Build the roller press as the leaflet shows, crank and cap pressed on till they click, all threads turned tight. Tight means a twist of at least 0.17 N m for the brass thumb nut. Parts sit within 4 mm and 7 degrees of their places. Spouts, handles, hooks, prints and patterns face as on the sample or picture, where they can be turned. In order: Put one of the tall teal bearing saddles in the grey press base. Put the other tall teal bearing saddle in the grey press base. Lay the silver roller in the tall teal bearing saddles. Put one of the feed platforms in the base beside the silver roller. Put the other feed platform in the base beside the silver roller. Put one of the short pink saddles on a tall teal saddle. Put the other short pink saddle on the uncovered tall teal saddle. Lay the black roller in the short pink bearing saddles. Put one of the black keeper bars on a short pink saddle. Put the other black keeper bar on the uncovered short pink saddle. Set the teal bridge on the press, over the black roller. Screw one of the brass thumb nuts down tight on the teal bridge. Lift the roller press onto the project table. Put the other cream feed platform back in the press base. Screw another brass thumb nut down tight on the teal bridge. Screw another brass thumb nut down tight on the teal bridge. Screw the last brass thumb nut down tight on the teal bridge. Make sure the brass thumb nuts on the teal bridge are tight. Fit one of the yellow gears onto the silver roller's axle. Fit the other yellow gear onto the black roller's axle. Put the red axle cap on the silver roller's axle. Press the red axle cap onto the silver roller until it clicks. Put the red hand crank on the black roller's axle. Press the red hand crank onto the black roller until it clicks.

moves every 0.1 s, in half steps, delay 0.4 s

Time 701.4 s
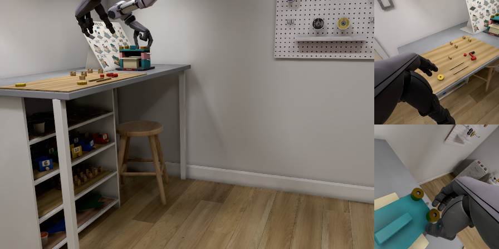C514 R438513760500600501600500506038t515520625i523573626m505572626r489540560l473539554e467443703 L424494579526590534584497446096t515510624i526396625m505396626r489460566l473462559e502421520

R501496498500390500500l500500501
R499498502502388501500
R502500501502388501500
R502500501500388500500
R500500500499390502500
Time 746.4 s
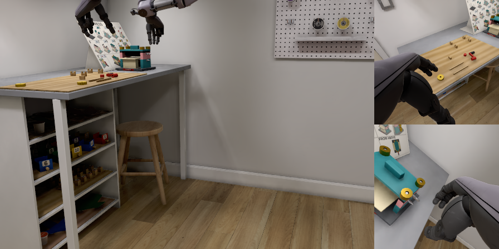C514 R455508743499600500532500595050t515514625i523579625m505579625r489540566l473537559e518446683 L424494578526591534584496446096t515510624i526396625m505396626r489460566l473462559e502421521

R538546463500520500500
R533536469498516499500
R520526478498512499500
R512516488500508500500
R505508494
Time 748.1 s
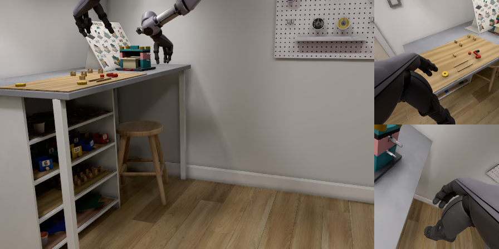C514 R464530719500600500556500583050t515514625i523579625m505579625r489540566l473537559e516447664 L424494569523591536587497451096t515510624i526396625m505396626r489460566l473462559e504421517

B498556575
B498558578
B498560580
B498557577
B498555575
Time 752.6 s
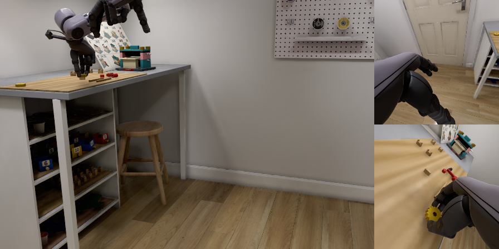C514 R395532609500600500516500599028t515526624i522569625m505569625r489540562l473537557e463450596 L462494469495590542598496520096t515510624i526396625m505396626r489460566l473462559e559421482

R500500500r500501498l500501498 B501496496
Rr500501498l500501498 B502490489
B503483480
B504477472
Ri499491498r500501499l500501499 B505471465
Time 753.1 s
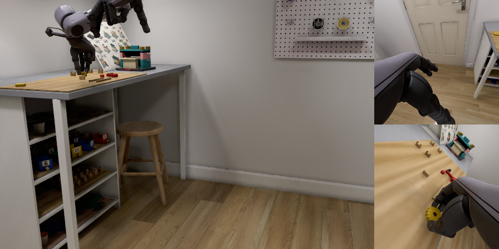C514 R395531609500600500516500599026t514527624i522568625m505569625r488541558l473538554e464449597 L462494469495591542598496520096t515510624i526396625m505396626r489460566l473462559e559421482

B506464458
B507458451
B508452444
B508449439
R500500500 B508444433
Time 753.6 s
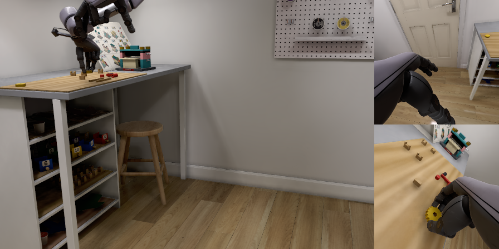C514 R397531626500600500526500597026t514527624i522568625m505568625r488542556l472539552e464449607 L450494481499590543599497511096t515510624i526396625m505396626r489460566l473462559e549421484

B509440429
B509435425
B510432420
B510430418
B509429417
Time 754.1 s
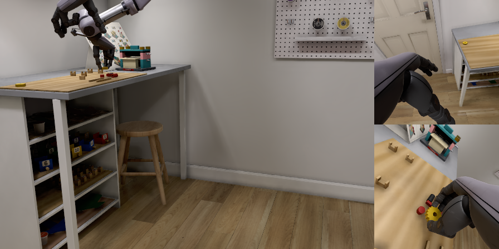C514 R406531666500600500546500589026t515527624i522568625m505568625r488543556l472539551e467449630 L426494512508591542599496488096t515510624i526396625m505396626r489460566l473462559e524421493

B509429417
B509429416
B509429416
B509431419
B509433421
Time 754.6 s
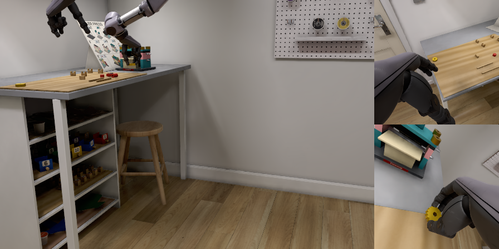C514 R432531715500600500571500571026t515527624i522568625m505568625r488543556l472539551e480449662 L405494562520591537591496459096t515510624i526396625m505396626r489460566l473462559e494421514

B509435424
B509438427
B509442431
B508446435
B508451442
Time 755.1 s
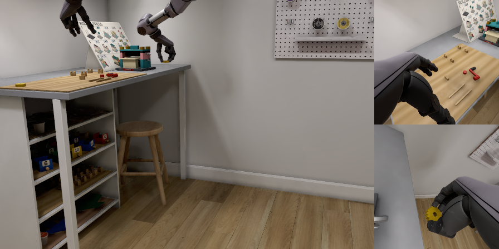C514 R473531754500600500589500546026t515527624i522568625m505568625r488543556l472539551e502449689 L401494617531591529574496433096t515510624i526396625m505396626r489460566l473462559e470421544

B507455447
B507460453
B506468462
B505474469
B504480477
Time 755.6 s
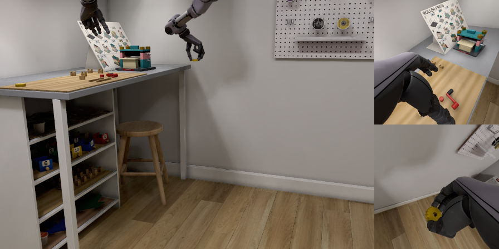C514 R512531774500600500597500523026t515527624i522568625m505568625r488543556l472539551e526449705 L409494659537591521556496417096t515510624i526396625m505396626r489460566l473462559e459421572

B502487484
B501494492
hold
hold
hold
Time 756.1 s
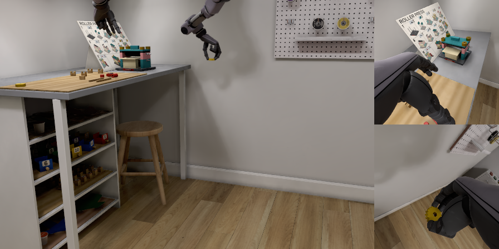C514 R534531781500600500599500511026t515527624i522568625m505568625r488543556l472539551e540449711 L417494679539590517546496411096t515510624i526396625m505396626r489460566l473462559e455421589

hold
R485498495497508510500
R466498488491518522500
R446498482487526536500
R433498478484534546500
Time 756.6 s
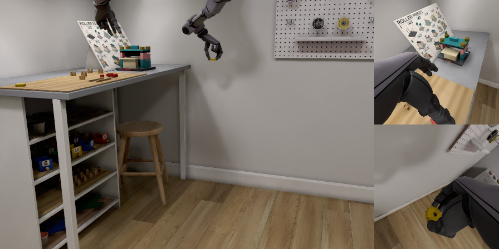C514 R535531781500600500599500510026t515527624i522568625m505568625r488543556l472539551e541449712 L417494680539590516545497411096t515510624i526396625m505396626r489460566l473462559e455421590

R425498472482538549500
R425498472482538551500t503516496l500501499
R426500470482538551500
R426500470482538551500
R421500470481538553500
